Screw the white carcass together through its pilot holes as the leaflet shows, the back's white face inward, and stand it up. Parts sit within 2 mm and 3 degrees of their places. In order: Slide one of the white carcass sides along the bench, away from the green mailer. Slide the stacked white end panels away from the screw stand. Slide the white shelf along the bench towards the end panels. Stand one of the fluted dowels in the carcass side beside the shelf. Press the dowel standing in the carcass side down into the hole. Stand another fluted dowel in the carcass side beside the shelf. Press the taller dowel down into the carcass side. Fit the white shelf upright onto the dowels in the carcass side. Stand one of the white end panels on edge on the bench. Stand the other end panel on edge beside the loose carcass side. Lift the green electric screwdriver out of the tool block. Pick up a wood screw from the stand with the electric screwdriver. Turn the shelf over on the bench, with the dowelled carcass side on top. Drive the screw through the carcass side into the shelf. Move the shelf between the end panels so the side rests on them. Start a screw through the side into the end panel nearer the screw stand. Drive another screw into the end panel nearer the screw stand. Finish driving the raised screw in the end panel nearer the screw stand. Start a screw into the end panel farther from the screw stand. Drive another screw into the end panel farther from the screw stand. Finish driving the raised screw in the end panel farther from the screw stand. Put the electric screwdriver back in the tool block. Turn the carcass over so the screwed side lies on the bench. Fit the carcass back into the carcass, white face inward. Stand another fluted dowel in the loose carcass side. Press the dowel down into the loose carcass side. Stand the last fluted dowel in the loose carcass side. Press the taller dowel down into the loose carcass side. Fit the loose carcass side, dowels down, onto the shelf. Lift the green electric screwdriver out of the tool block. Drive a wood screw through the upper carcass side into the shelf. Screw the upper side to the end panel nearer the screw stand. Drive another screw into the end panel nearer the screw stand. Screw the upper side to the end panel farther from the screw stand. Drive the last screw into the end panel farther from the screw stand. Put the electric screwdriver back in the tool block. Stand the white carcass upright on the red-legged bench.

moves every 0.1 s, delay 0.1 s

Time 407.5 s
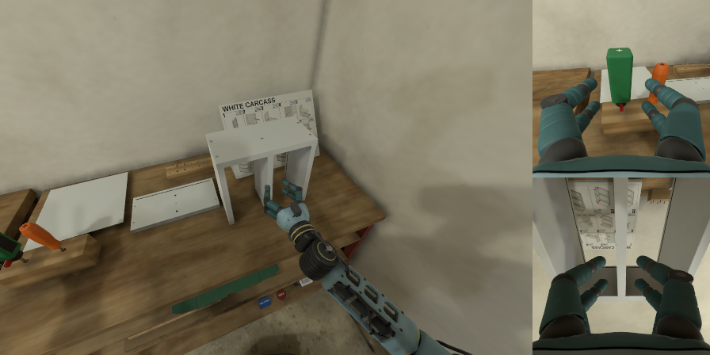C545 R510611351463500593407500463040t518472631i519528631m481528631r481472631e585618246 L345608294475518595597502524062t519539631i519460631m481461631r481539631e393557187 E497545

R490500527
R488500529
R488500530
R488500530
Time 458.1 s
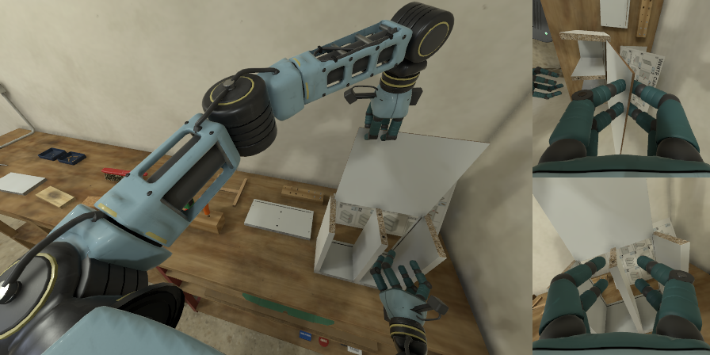C543 R584625308533502594590530467040t518472631i519528631m481528631r481472631e612590205 L570566360515597520519477596000t519512628i519500628m481498628r481510629e493534322 E534543

L498519499
L498526499e495509507
L498534500e494512509
L498541499
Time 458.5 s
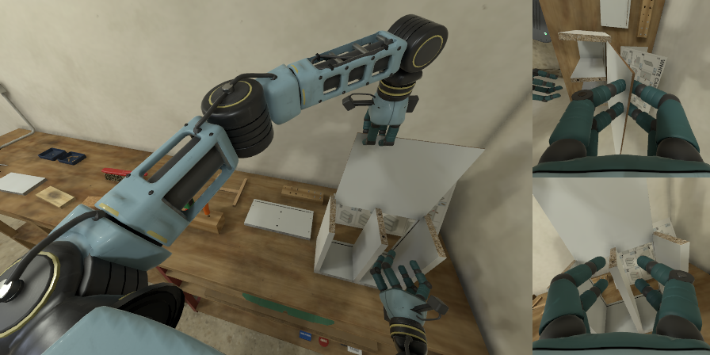C543 R584625308533502594590530467040t518472631i519528631m481528631r481472631e612590205 L570570360515597520519477595000t519512628i519500628m481498628r481510629e491536324 E534543

L498547499
L498551499
L498553499
L498553499
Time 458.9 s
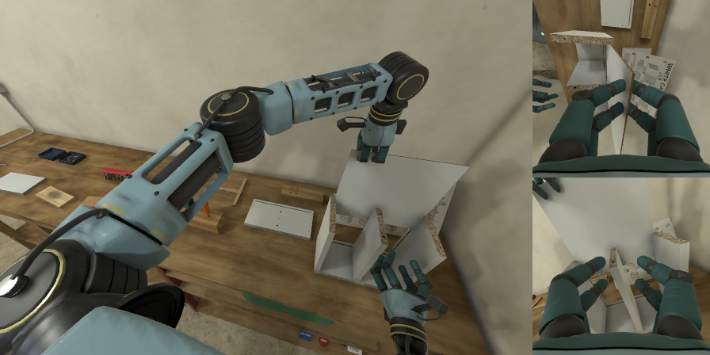C543 R584625308533502594590530467040t518472631i519528631m481528631r481472631e612590205 L570584360515597520519477595000t519512628i519500628m481498628r481510629e489542327 E534543

L498553498
L498553499
L498553498t500466472m500541455e502523502
L499553499e503522500
